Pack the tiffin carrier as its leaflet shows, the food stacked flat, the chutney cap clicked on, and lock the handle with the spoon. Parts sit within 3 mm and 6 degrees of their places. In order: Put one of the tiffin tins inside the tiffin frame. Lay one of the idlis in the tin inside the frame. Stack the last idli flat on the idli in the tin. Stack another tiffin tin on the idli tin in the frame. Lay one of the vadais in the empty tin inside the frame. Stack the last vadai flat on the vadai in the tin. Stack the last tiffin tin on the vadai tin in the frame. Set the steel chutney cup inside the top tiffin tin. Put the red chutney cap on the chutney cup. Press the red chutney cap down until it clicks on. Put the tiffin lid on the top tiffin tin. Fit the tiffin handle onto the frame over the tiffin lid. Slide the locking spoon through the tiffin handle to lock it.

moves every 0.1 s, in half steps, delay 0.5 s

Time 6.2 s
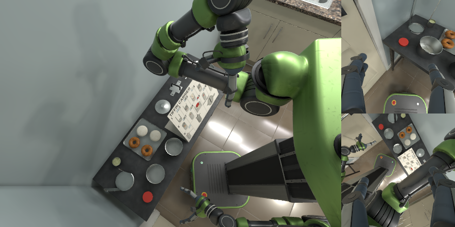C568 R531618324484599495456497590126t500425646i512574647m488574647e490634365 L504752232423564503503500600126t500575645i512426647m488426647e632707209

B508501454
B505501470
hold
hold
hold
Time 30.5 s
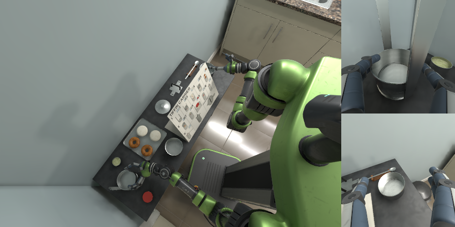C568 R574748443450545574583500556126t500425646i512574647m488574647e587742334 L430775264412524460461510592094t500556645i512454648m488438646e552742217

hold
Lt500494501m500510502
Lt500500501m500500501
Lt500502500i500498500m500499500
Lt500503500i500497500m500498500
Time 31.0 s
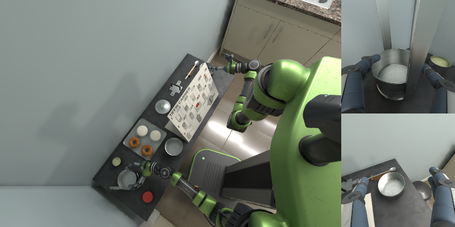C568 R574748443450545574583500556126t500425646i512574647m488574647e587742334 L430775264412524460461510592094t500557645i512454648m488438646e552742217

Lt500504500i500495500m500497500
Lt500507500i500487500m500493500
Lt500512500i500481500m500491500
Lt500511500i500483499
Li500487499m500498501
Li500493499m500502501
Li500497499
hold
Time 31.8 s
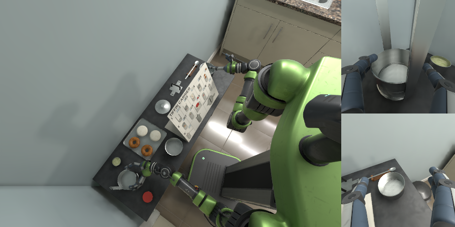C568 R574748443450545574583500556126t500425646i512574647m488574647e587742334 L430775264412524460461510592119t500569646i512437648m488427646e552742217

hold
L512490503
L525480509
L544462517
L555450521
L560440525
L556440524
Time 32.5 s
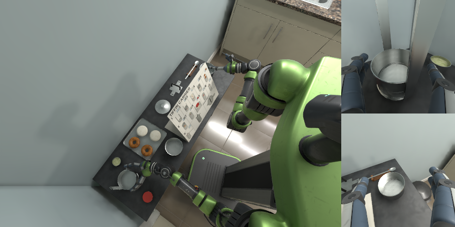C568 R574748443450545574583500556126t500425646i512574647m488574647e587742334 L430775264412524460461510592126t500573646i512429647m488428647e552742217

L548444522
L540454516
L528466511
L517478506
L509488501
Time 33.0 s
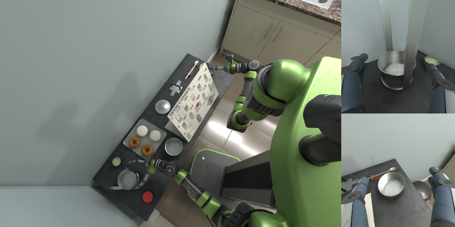C568 R574748443450545574583500556126t500425646i512574647m488574647e587742334 L440766268412524460461510592126t500573646i512428647m488428647e556742212

hold
hold
L501498498
hold
hold
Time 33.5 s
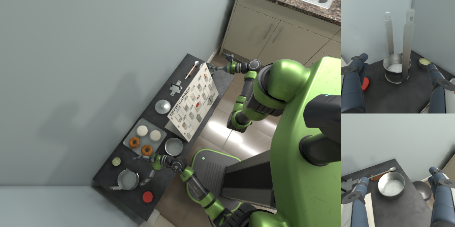C568 R574748443450545574583500556126t500425646i512574647m488574647e587742334 L447758272412524460461510592126t500573646i512428647m488428647e556742209

L501500498
L502500504502500497500t500492500i500508500m500507500
L504502512504500491500t500488500i500512500m500511500
L509504527506502483500t500489500i500511500m500510500
L513508542510502473500t500489499i500511499m500510499
L517510554513504465500t500490499i500510499m500510499
L520512561516504460500t500496500i500505500
L520512565517504459500t500496500i500503500m500504500
L518512564517504459500t500494501i500505501m500503501
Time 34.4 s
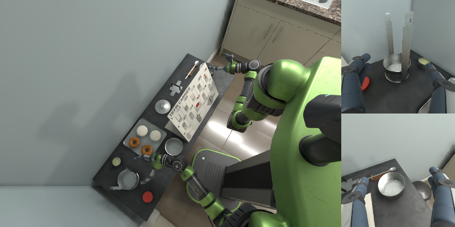C568 R574748443450545574583500556126t500425646i512574647m488574647e587742334 L448758274413529460462510592107t500562646i512439647m488438647e555742211

L518512564515504458500t500498500i500501500m500501500
L519514562515504458500
L518514564515504458500i500499500
L519514562515504458500
L518512564517504459500
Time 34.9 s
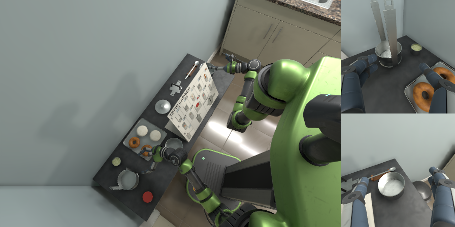C568 R574748443450545574583500556126t500425646i512574647m488574647e587742334 L452761285422553466466510594089t500554646i512448646m488448647e549743219

L518512564517504459500
L516512563517504459500
L518514561515504458500
L518514561515504458500
L516514563515504458500
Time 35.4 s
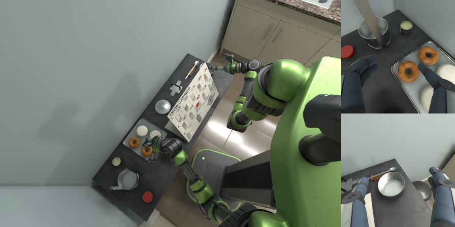C568 R574749444450545574583500556126t500425646i512574647m488574647e587742334 L456765301444579477472509596086t500552646i512449647m488449647e541742230

L516514563517504459500
L516514560516504460500
L515512550516504465500
L513510542512502470500
L510508533510502478500
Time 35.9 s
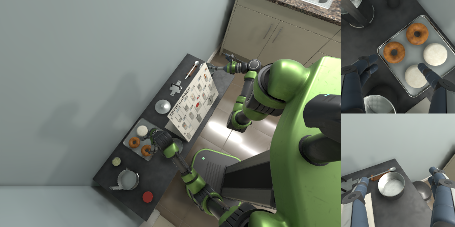C568 R574748443450545574583500556126t500425646i512574647m488574647e587742334 L461769316471595488477506597086t500552646i512449647m488449647e532739240

L506504523507502485500
L504502512504500491500
L502500504503500495500
hold
hold
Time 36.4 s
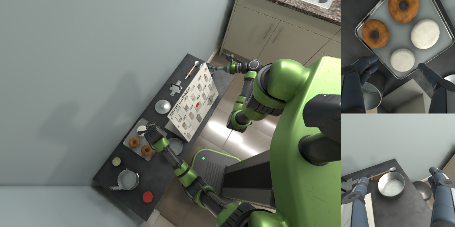C568 R574748443450545574583500556126t500425646i512574647m488574647e587742334 L464772327496600498480501598086t500552646i512449647m488449647e525735247

hold
hold
L502516497
L502534497
L502552497
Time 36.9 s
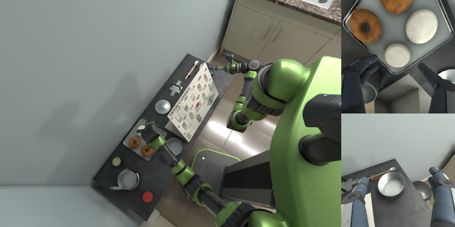C568 R574748443450545574583500556126t500425646i512574647m488574647e587742334 L464773329500600500481500598086t500552646i512449647m488449647e523735248

L501556498
L502548497
L502536497
hold
hold
hold
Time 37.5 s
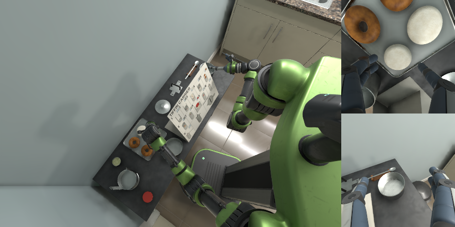C568 R574748443450545574583500556126t500425646i512574647m488574647e587742334 L465779329500600500481500598086t500552646i512449647m488449647e524735247

L501500498
hold
hold
hold
Lt500492500i500508500m500509500
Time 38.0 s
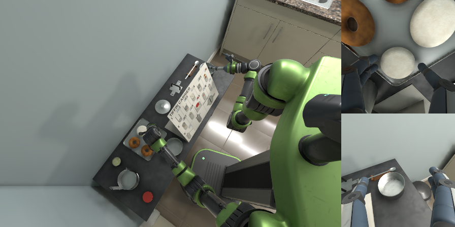C568 R574748443450545574583500556126t500425646i512574647m488574647e587742334 L465785329500600500481500598086t500552646i512449647m488449647e525736247

Lt500498500i500501500m500502500
Lt500495500i500504500m500504500
Lt500495500i500505500m500505500
Lt500495500i500505500m500505500
Lt500495500i500505500m500505500
Lt500499500i500501500m500501500
Lt500495500i500503500m500503500
Lt500492500i500506500m500506500
Lt500491499i500507500m500507500
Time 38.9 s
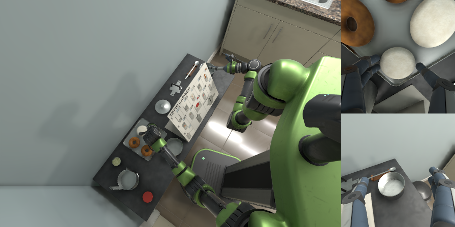C568 R574748443450545574583500556126t500425646i512574647m488574647e587742334 L465785329500600500481500598071t500544646i512456647m488456647e525735247

Lt500491499i500508500m500508500
Lt500491499i500508499m500508499
Lt500491499m500509499
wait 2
L501478498
L500456496
L501424487t500490499i500508499
L501406469m500507500
L502410437t500506501i500497501m500496501
L503426404i500495501
L503452400
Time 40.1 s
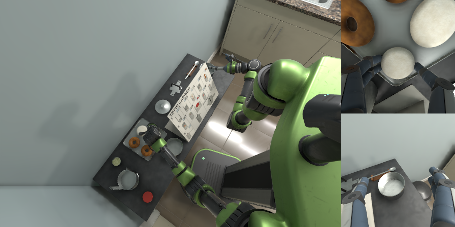C568 R574748443450545574583500556126t500425646i512574647m488574647e587742334 L465783329500600500481500598064t500541645i512459646m488459646e525735247

L503474433
L502490471
Li500499500
hold
hold
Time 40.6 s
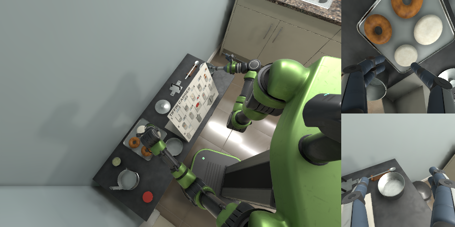C568 R574749444450545574583500556126t500425646i512574647m488574647e587742334 L465766318500600500481499598061t500539645i512462647m488462647e527738241

L501506513t500502500i500498500m500498500
L500514529t500510500i500490500m500490500
L500524552t500511500i500489500m500489500
L498532565
L497532567
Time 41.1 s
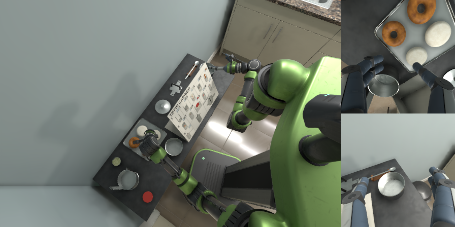C568 R574749444450545574583500556126t500425646i512574647m488574647e587742334 L465764312500600500481500598063t500541646i512460647m488461647e527738239

L497528560
L498520544
L500512529
L501506513
hold
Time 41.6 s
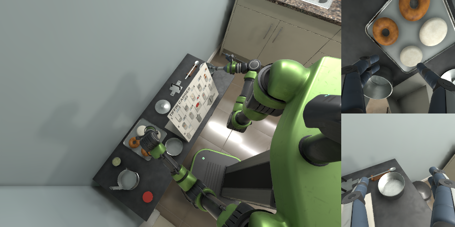C568 R574749443450545574583500556126t500425646i512574647m488574647e587742334 L465769322500600500481500598084t500551646i512450647m488450647e525736245

hold
L501498498
hold
L501498498
hold
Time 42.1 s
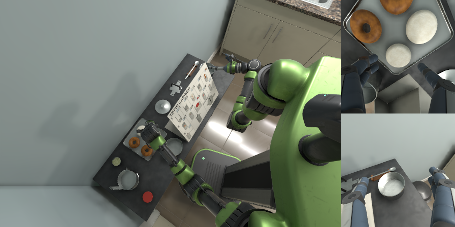C568 R574748443450545574583500556126t500425646i512574647m488574647e587742334 L464773330500600500481500598085t500552646i512449647m488450647e523734249

hold
L501516498
L501536498
L502554497
L499558497
L499550497
L499536497
L501518498
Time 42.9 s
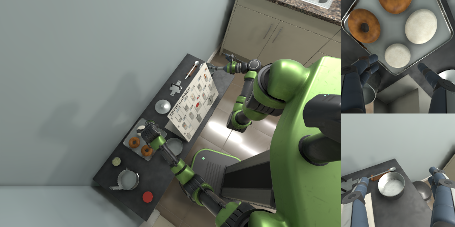C568 R574748443450545574583500556126t500425646i512574647m488574647e587742334 L464776330500600500481500598085t500552646i512449647m488450647e523735248

hold
hold
hold
Lt500496500i500504500m500503500
Lt500488500i500512500m500511500
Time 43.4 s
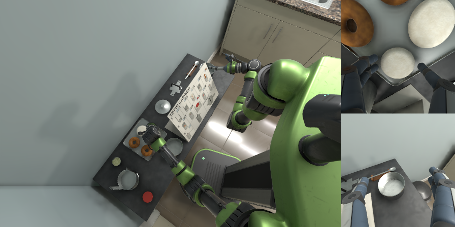C568 R574748443450545574583500556126t500425646i512574647m488574647e587742334 L464785330500600500481500598085t500552646i512449647m488450647e524735247

Lt500497500i500503500m500502500
Lt500498500i500502500m500501500
Lt500498500i500501500m500501500
Lt500494500i500505500m500505500
Lt500491499i500507499m500507499
Lt500491499i500508499m500507499
Lt500490499i500508500m500508500
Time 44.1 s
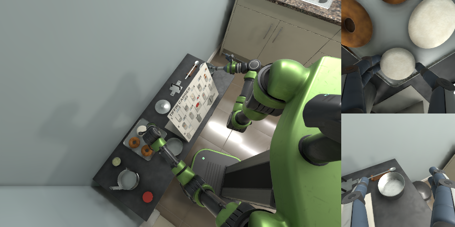C568 R574748443450545574583500556126t500425646i512574647m488574647e587742334 L464785330500600500481500598073t500545646i512455647m488455647e524735247

Li500508500m500508500
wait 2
L501478498
L500456496
L501424487
L502406468
L504408436
L504426402
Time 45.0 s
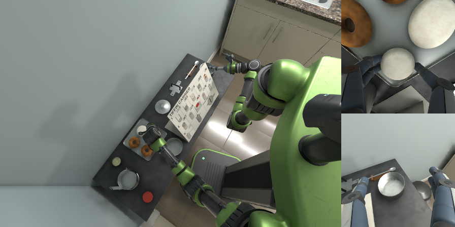C568 R574748443450545574583500556126t500425646i512574647m488574647e587742334 L464785330500600500481500598068t500543645i512458647m488457647e524735247

L504446379
L504454372
L505456370
L504458369
L499460369
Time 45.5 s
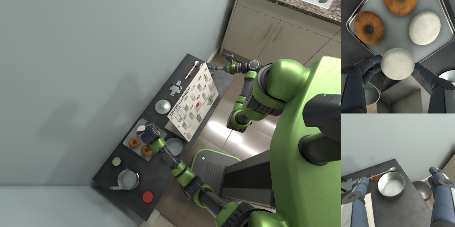C568 R574749444450545574583500556126t500425646i512574647m488574647e587742334 L464769323500600500481500598067t500542645i512458647m488458647e525737244

L495466368
L484472366
L477480366
L464488367
L458494370
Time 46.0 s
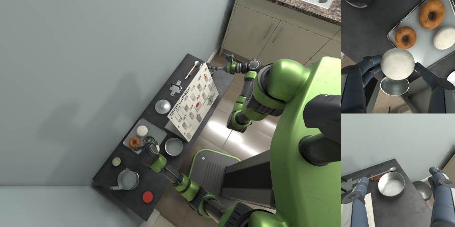C568 R574748443450545574583500556126t500425646i512574647m488574647e587742334 L465759296500600501481499598067t500542645i512458647m488458647e532740231

L454498375
L455500382
L461500398
L469500416
L479498441
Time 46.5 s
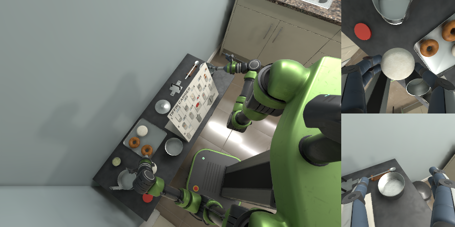C568 R574748443450545574583500556126t500425646i512574647m488574647e587742334 L459754266500600501481499598067t500542645i512458647m488458647e534741225

L486498460
L492498478
hold
hold
hold
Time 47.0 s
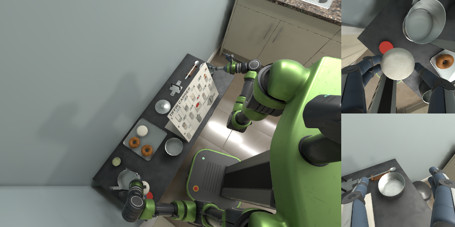C568 R574748443450545574583500556126t500425646i512574647m488574647e587742334 L451754245500600501481499598067t500542645i512458647m488458647e529741221

hold
hold
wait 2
L502500501
hold
hold
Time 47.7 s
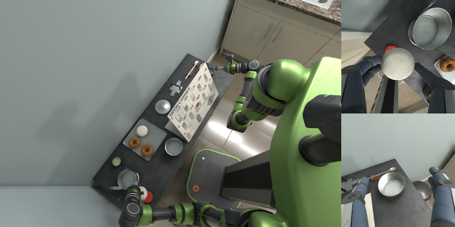C568 R574748443450545574583500556126t500425646i512574647m488574647e587742334 L450754242500600500481500598067t500542645i512458647m488458647e528740221

hold
L486498510
L469498523
L443498544
L423498560
L412498569
L413498568
L430506557
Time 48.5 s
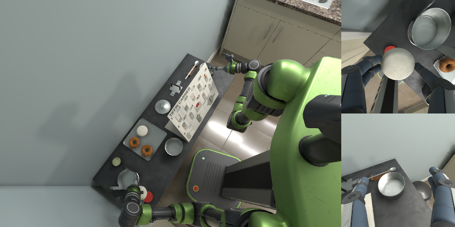C568 R574748443450545574583500556126t500425646i512574647m488574647e587742334 L447754245500600500481500598067t500542645i512458647m488458647e526740221

L448514543
L470526524
L487534508
L497540501
L501544498
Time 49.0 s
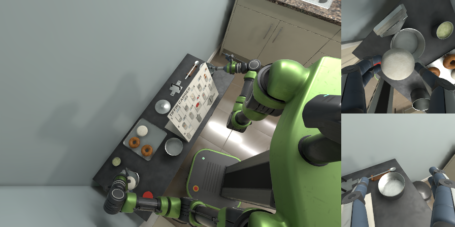C568 R574748443450545574583500556126t500425646i512574647m488574647e587742334 L429755259501600500481500598067t500542645i512458647m488458647e511735227

L501542498
L501542498
L501536498
L504528498
L504516498
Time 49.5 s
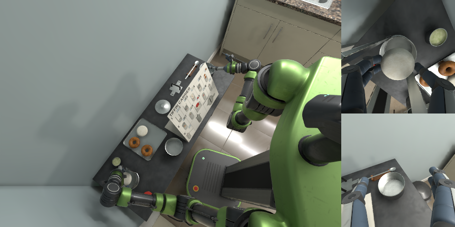C568 R574748443450545574583500556126t500425646i512574647m488574647e587742334 L426763261500600500481500598067t500542645i512458647m488458647e510734228

hold
L501500498
hold
hold
Lt500510500i500493500m500493500
